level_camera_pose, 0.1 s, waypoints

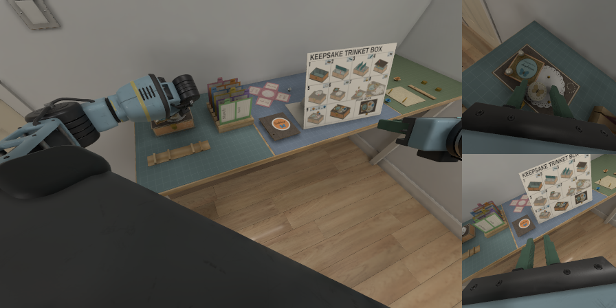R 348 246 267, 0 57 82, 100 0 0, 20. L -245 449 562, -50 76 42, 65 0 76, 46. Base. Head 25 53. Camera 533, 0 80 61, 100 0 0
R587561317500557582600500500020 L439612391450576542565500576046 B500500500 E500500

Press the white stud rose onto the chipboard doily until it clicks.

R587562317501558582600500499020 L440607390450575542565500576046 E498500
